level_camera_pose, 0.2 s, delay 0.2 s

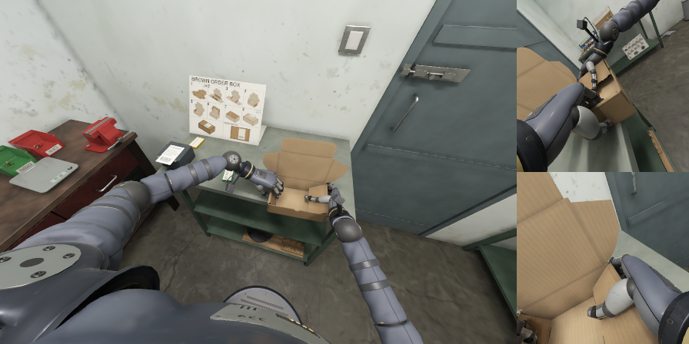R 234 595 399, -56 50 66, 76 -2 65, 80, tips 15 -1 124, 22 94 125, 4 94 125, -12 95 121, -28 96 107. L 56 598 376, 30 95 -7, -93 31 21, 19, tips 16 -29 123, 21 -62 125, 4 -63 125, -12 -67 121, -28 -61 109. Base. Head 15 50. Camera 1473, 0 77 64, 100 0 0
R558649350444550566576498565080t500500500i500500500m500500500r500500500l500500500 L514649344530595493407531521019t500500500i500500500m500500500r500500500l500500500 B500500500 E500500

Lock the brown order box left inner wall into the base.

R558649350444549567576498565079t499501500i499500500r500499500 L513650344550586489416551519003t501488498i499510497m500505499r500502500l501502500
